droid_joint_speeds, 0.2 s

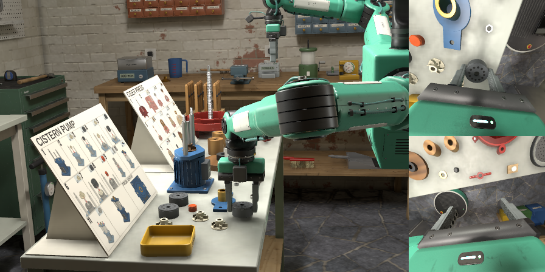R joints 6 115 9 100 -63 100 -167, 431 -545 322, 0 0 -100, 0 -100 0, 110. L joints 103 57 -114 125 -92 75 -23, 462 254 30, 0 0 -100, -100 -1 0, 51. Torso joints 579. Base. Camera 293 1576 521, 19 -96 -23, -98 -18 -4

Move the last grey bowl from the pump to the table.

[0.01, 0.00, 0.00, 0.01, 0.00, 0.00, 0.00, 0.00, -0.08, -0.02, -0.03, 0.00, -0.10, -0.04, 0.03, 0.40, 0.000, 0.000, 0.000, 0.00]
